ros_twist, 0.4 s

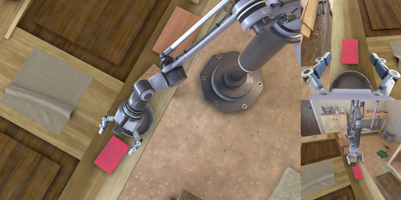R 652 300 90, 51 51 -70, 71 -70 0, 106. Camera 552 401 1226, -3 -19 -98, -98 18 0

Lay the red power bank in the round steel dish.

twist: {linear: {x: 0.039, y: 0.041, z: -0.031}, angular: {x: 0.02, y: 0.00, z: 0.01}}
gripper: {position: 0.106}
